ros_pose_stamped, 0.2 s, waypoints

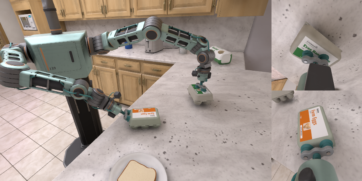R 485 322 54, 17 75 -64, 98 -22 0, 40. L 408 771 90, 0 0 -100, 99 15 0, 0. Camera 1056 246 517, -86 18 -48, 24 97 -6
right_pose: {position: {x: 0.4853, y: 0.3224, z: 0.0545}, orientation: {x: -0.709, y: -0.565, z: -0.329, w: 0.265}}
right_gripper: {position: 0.0400}
left_pose: {position: {x: 0.4084, y: 0.7708, z: 0.0899}, orientation: {x: 0.650, y: 0.760, z: 0.001, w: 0.000}}
left_gripper: {position: 0.0000}

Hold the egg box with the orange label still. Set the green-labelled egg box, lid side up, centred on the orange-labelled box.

right_pose: {position: {x: 0.4851, y: 0.3219, z: 0.0548}, orientation: {x: -0.709, y: -0.565, z: -0.329, w: 0.265}}
left_pose: {position: {x: 0.4094, y: 0.7656, z: 0.1120}, orientation: {x: 0.650, y: 0.760, z: 0.001, w: 0.000}}
